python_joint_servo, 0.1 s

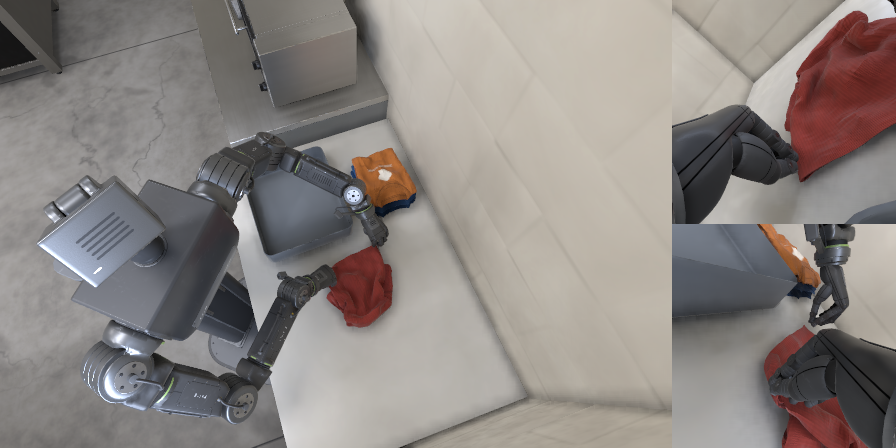R joints 28 6 -86 95 10 -52 28, 290 183 36, 4 8 -100, 43 90 9, 0, tips 13 36 105, 19 41 105, 5 42 105, -10 38 103, -23 40 92. L joints -20 45 2 95 85 -39 -56, 402 351 36, 16 -12 -98, -80 56 -20, 0, tips 12 -34 104, 18 -42 105, 3 -42 105, -10 -43 103, -23 -45 92. Torso joints 837. Base. Camera 490 -78 1208, -18 35 -92, 93 35 -5
right.servo_j([0.494, 0.108, -1.509, 1.657, 0.173, -0.911, 0.493])
right.gripper.move(0.000)
right.move_thumb(0.013, 0.036, 0.105)
right.move_index(0.019, 0.041, 0.105)
right.move_middle(0.005, 0.042, 0.105)
right.move_ring(-0.010, 0.038, 0.103)
right.move_little(-0.023, 0.040, 0.092)
left.servo_j([-0.346, 0.788, 0.029, 1.666, 1.482, -0.674, -0.985])
left.gripper.move(0.000)
left.move_thumb(0.012, -0.034, 0.104)
left.move_index(0.018, -0.042, 0.105)
left.move_middle(0.003, -0.042, 0.105)
left.move_ring(-0.010, -0.043, 0.103)
left.move_little(-0.023, -0.045, 0.092)
torso.move(0.837)
base.move(0.000, 0.000, 0.000)

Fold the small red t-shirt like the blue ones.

right.move_thumb(0.016, 0.061, 0.093)
right.move_index(0.016, 0.026, 0.098)
right.move_middle(0.004, 0.035, 0.102)
left.servo_j([-0.363, 0.783, 0.021, 1.741, 1.218, -0.632, -0.640])
left.gripper.move(0.026)
left.move_thumb(0.013, -0.016, 0.104)
left.move_index(0.018, -0.061, 0.106)
left.move_middle(0.003, -0.061, 0.106)
left.move_ring(-0.010, -0.062, 0.103)
left.move_little(-0.024, -0.063, 0.092)
